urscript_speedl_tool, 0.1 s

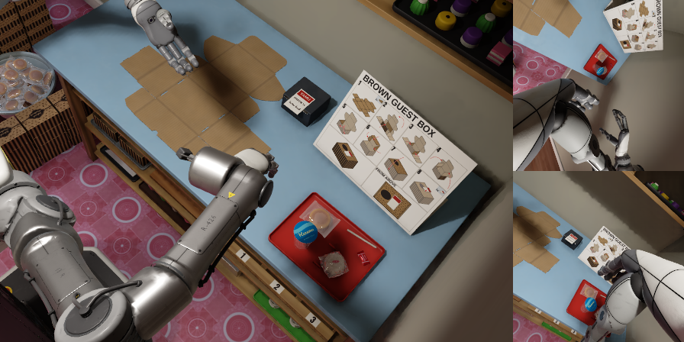R 52 992 547, 0 100 0, 68 0 74, 104, tips 9 -10 133, 25 112 135, 7 113 135, -11 113 131. L -96 880 836, 51 -26 -82, -32 -94 9, 104, tips 9 10 133, 25 -112 135, 6 -113 135, -11 -113 131. Base. Camera 2213, 7 86 50, 100 -8 0

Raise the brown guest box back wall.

speedl(in_tool([0.000, 0.000, 0.000, 0.00, 0.00, 0.00]), a=5) # right
rq_move(0) # right
set_thumb([0.000, 0.000, 0.000]) # right
set_index([0.000, 0.000, 0.000]) # right
set_middle([0.000, 0.000, 0.000]) # right
set_ring([0.000, 0.000, 0.000]) # right
speedl(in_tool([0.500, 0.051, -0.262, -1.44, 2.42, -1.85]), a=5) # left
rq_move(0) # left
set_thumb([0.000, 0.000, 0.000]) # left
set_index([0.000, 0.000, 0.000]) # left
set_middle([0.000, 0.000, 0.000]) # left
set_ring([0.000, 0.000, 0.000]) # left
set_base([0.000, 0.000, 0.00])
